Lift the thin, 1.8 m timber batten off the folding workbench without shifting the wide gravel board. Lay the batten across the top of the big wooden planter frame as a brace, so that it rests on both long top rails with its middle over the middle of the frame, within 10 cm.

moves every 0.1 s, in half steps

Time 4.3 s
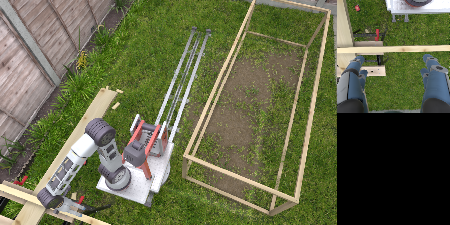C559 R352843307499600500595501469126t518426647i518574647m482574647r482426647e412749373

hold
R495502502500502500500t500504500i500496500m500496500r500504500
R487506504501506498500t500507500i500493500m500493500r500507500
R470514507501516498500t500510500i500490500m500490500r500510500
R452524512501524498500t500510500i500490500m500490500r500510500
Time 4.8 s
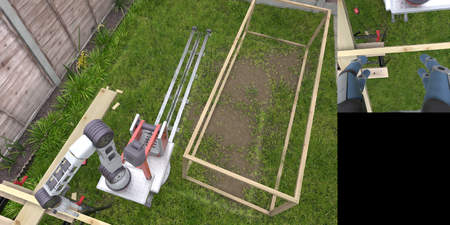C559 R348845308500600500592500462114t518435647i518565647m482565647r482435647e411749371

R438532516500532500500t500509500i500490500m500490500r500510500
R430536519500536500500t500507500i500489500m500489500r500511500
R425536520502538501500t500505500i500489500m500489500r500511500
R424538522502538501500t500505500i500489500m500489500r500511500
R425538520501538503500t500506500i500489500m500489500r500511500
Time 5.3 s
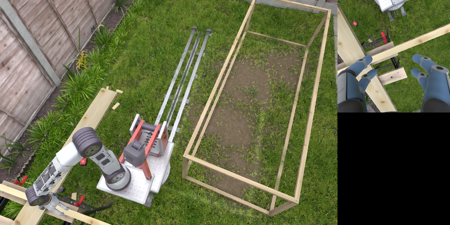C559 R329855314501600500575499434087t518446647i518549647m482549647r482451647e400748360

R425538520499538502500t500507500i500489500m500489500r500511500
R425538520500538500500t500508500i500491500m500491500r500509500
R425536520502538501500t500509500i500496500m500496500r500504500
R425536520501538503500t500509500i500497500m500497500r500503500
R425536520501538503500t500498500
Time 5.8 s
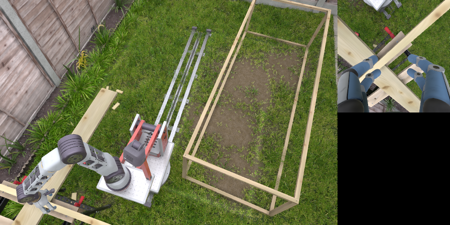C559 R309864319500600500548500412065t518458647i518539647m482539647r482461647e383750353

R425538520502538501500t500508499i500482497m500482497r500518497
R423538520502538501500t500502500i500499500m500499500r500501500
R423538520499538502500t500504500i500502500m500502500r500498500
R425538520499538502500t500501500
R425538520500538500500
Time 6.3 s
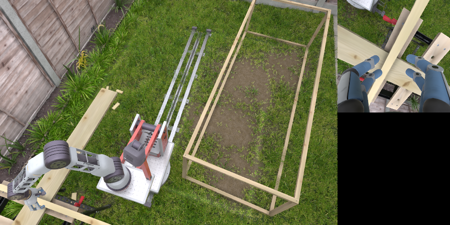C559 R289874324501600500515500401060t518461647i518537647m482537647r482463647e364756349

R425540520502538501500
R425544520502538501500
R425550520501538503500
R428556520499536502500
R433560518500534500500
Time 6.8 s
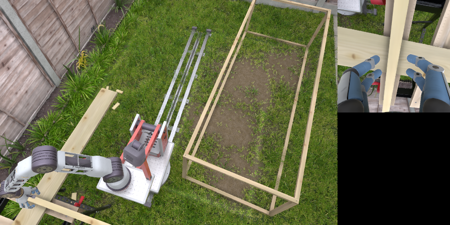C559 R270887330501600500481500402060t518462647i518537647m482537647r482463647e344767348

R448552514502528501500
R464538509501518503500
R481520506499510502500
R489510504
R497504501
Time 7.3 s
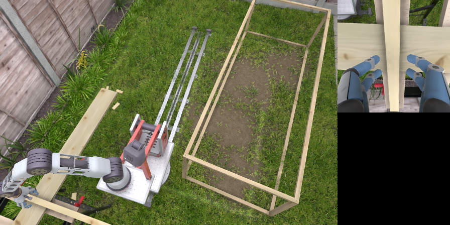C559 R263894332500600500469500405060t518462647i518537647m482537647r482463647e335774347

hold
hold
R500502500
R500512500t500504500i500496500m500496500r500504500
R499524502502502501500t500505500i500495500m500495500r500505500
R501538503t500505500i500495500m500495500r500505500
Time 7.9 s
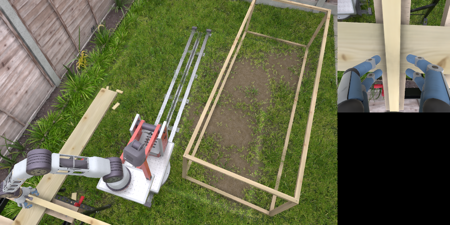C559 R263897332500600500469500405054t518465647i518535647m482535647r482465647e334775347

R501546503t500505500i500495500m500495500r500505500
R499542502t500505500i500495500m500495500r500505500
R499530502t500505500i500495500m500495500r500505500
R500514500t500505500i500495500m500495500r500505500
Rt500505500i500495500m500495500r500505500
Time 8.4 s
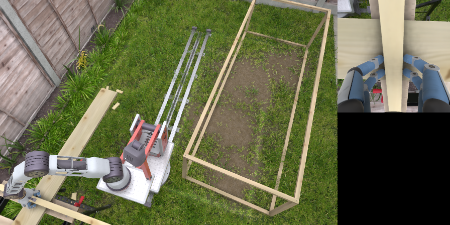C559 R263906332500600501468501405040t518472647i518528647m482528647r482472647e330779346

Rt500505500i500495500m500495500r500505500
Rt500501500i500495500m500495500r500505500
Rt500507498i500491497m500491497r500509497
Rt500521492i500471488m500471488r500529488
R500498500t500533484i500456475m500456475r500545475
R500490500t500537481i500452470m500452470r500549470
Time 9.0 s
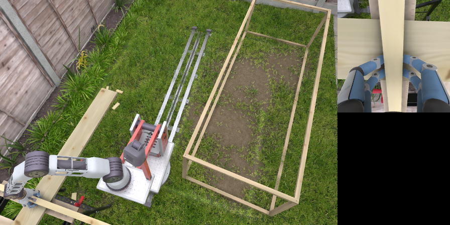C559 R263906332500600501468501405032t518476646i518524646m482524646r482476646e330779346

R500476500497500501500t500536481
R499452502r500547471
R499434502
R498412499t500534482
R498406499
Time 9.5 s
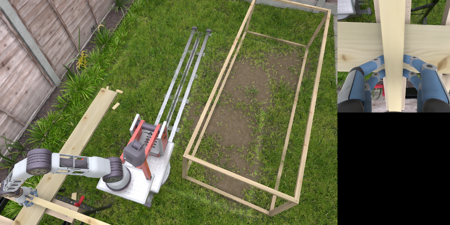C559 R263894332500600499468499405031t518477646i518524646m482524646r482477646e335773348

R498422499
R500454500
R500476500
hold
hold
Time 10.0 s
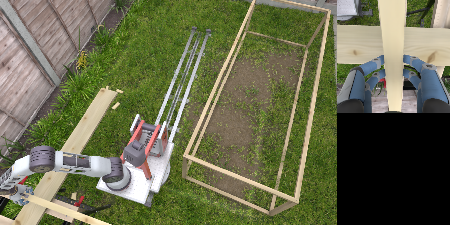C559 R263883332500600499468499405031t518477646i518524646m482524646r482477646e340769349

hold
B499500502
B495500509
B488500519
B481500529
B475501538
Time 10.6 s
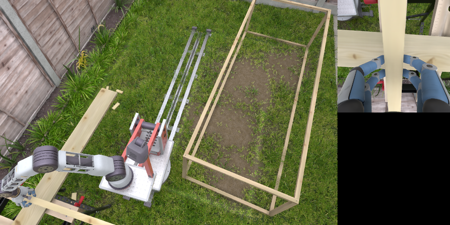C559 R269883329500600499472499404031t519477646i518524646m482524646r482477646e346769349

R500494500500498500500 B469502547
B464503556
B458504563
B454507570
B450511575
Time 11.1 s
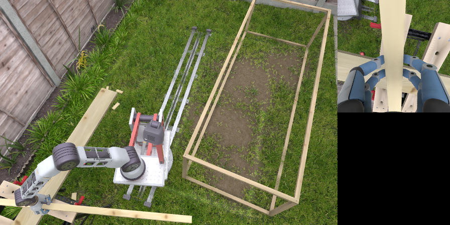C559 R301883317500600500493500400031t519477646i518524646m482524646r482477646e372770353

B448514579
B446518581
B446522583
B446525584
B448527584
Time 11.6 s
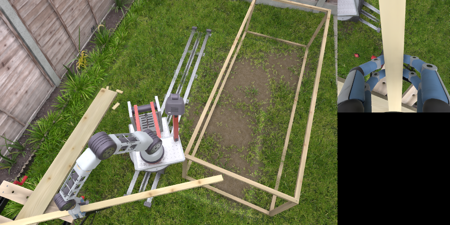C559 R358883312500600500523500403031t519477646i518524646m482524646r482477646e415770367

B452530582
B457531578
B461531573
B467530568
B472529562
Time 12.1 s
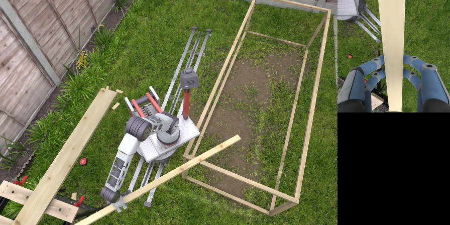C559 R418883322500600500549500413031t518477646i518524646m482524646r482477646e457770390

R500496500500500500500 B477526554
B481522545
B486518536
B491514527
B494509517
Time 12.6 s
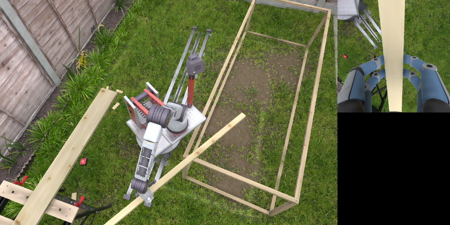C559 R452883332500600500563500422031t518477646i518524646m482524646r482477646e481770406

B497503508
B498503506
B496507513
R502494501500502500500 B492513523
B489518534
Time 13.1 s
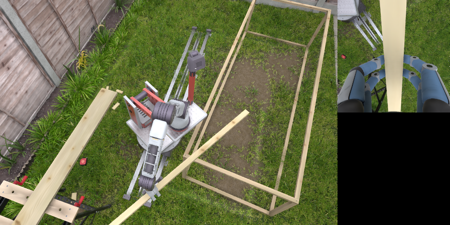C559 R462883336500600500566500424031t519477646i518524646m482524646r482477646e488770411

B486524543
B483530552
R499494502 B482535559
B482540566
B482545572
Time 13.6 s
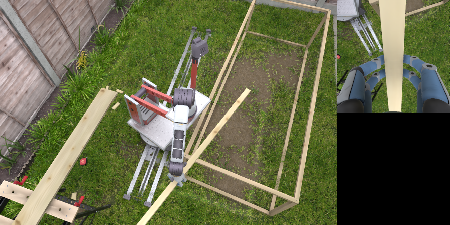C559 R505884357500600500579500438031t519477646i518524646m482524646r482477646e515770436

B482550577
B484554581
B487556583
B491558584
B494558584
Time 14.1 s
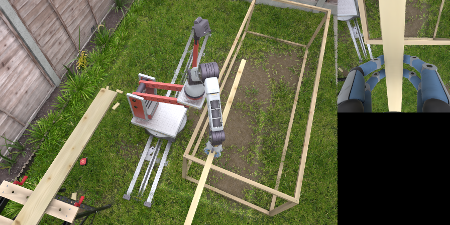C559 R567884405500600500593500464031t518477646i518524646m482524646r482477646e554770484

B497558583
B501555581
B505552577
B507548572
B508543566
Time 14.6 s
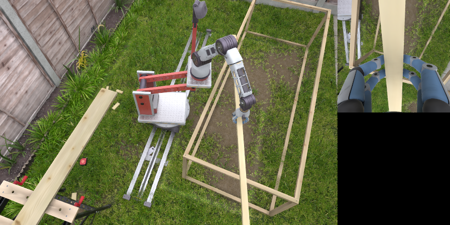C559 R620884466500600500600500493031t518477646i518524646m482524646r482477646e586770538

B509537559
B509531551
B509525542
B508519533
B506513524
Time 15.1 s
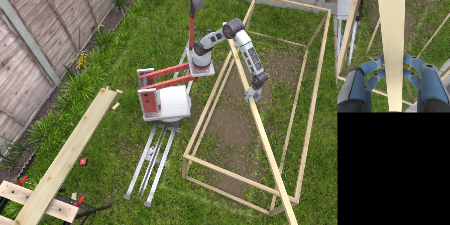C559 R647884508500600500599500511031t518477646i518524646m482524646r482477646e600770572

B503508514
hold
hold
hold
hold
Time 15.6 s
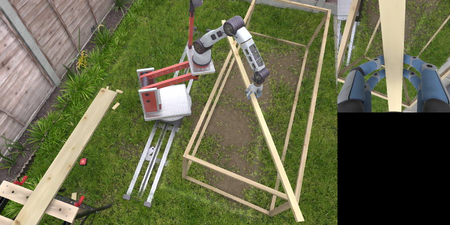C559 R650884514500600500599500513031t518477646i518524646m482524646r482477646e602770577

hold
R506498510500498500500
R515504523500494500500
R530512547500490500500
R543518566500486500500
